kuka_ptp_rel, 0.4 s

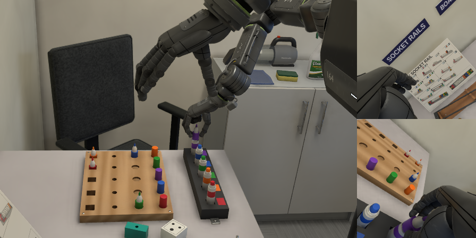R joints 61 82 -110 128 6 -52 97, 366 -330 101, 0 0 -100, 98 -19 0, 19, tips 12 24 104, 20 56 105, 5 56 105, -8 35 47, -19 35 43. L joints -24 132 34 107 101 -54 46, 529 266 486, 0 0 -100, -100 0 0, 81, tips 13 10 103, 18 -89 104, 3 -90 105, -11 -90 102, -24 -88 86. Torso joints 838. Base. Camera 621 836 720, -15 -89 -43, -99 13 7

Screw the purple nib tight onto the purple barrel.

R: PTP_REL {A1 5.44, A2 2.75, A3 -2.43, A4 -7.72, A5 30.40, A6 25.49, A7 -53.24}
R: GRIP(26.4)
R: SET_thumb({thumb_x 0.9, thumb_y -2.1, thumb_z 0.0})
R: SET_index({index_x 0.0, index_y 1.1, index_z 0.0})
R: SET_middle({middle_x 0.0, middle_y 1.0, middle_z 0.0})
R: SET_ring({ring_x 0.2, ring_y -1.5, ring_z 4.7})
R: SET_little({little_x -0.2, little_y -1.8, little_z 3.6})
L: PTP_REL {A1 -0.19, A2 0.07, A3 0.03, A4 -0.20, A5 0.06, A6 0.07, A7 -0.11}
